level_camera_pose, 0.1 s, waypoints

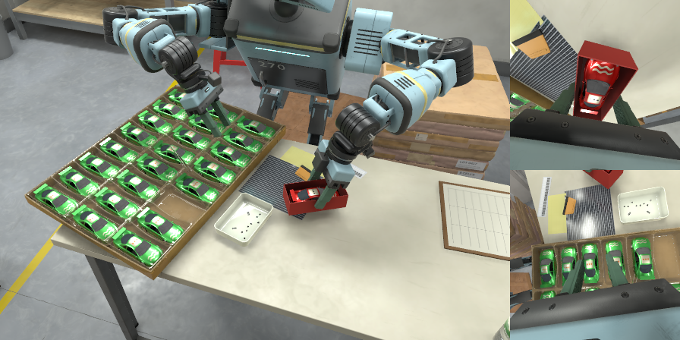R -90 677 863, 45 87 -21, -43 1 -90, 40. L 145 743 690, -34 94 -6, 19 0 -98, 63. Camera 819, 0 69 72, 100 0 0
R477669466545587479457501410040 L536686423466594494519500402063

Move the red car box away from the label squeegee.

L546686413470594483547500412061
